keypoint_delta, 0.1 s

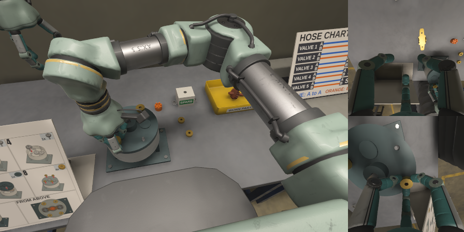R -156 405 229, 0 100 0, -56 0 -83, 21, tips 0 -18 145, 17 10 146, -16 10 146. L -371 280 428, 0 100 0, 76 0 65, 59, tips 0 37 147, 33 -19 147, -32 -19 147. Camera 570, 0 79 61, 100 0 0

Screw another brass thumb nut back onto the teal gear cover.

R500500500503500475500500525t500512494i482490491m517491491 L500500500497500497504500503i500500500m500500500
